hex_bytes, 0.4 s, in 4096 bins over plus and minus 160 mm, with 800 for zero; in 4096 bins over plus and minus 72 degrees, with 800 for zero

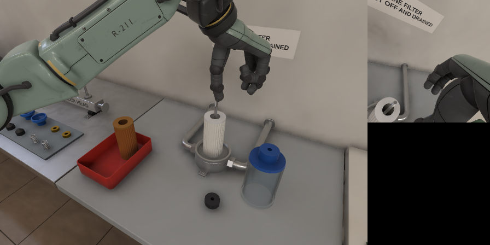R 110 239 454, 0 100 1, 90 -1 45, 60, tips 19 16 149, 31 96 150, 8 96 150, -13 48 79. Camera 504, -1 59 81, 100 2 0

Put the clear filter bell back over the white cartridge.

3CD8F68D38017F78737A880080080080080080080080080080080080E
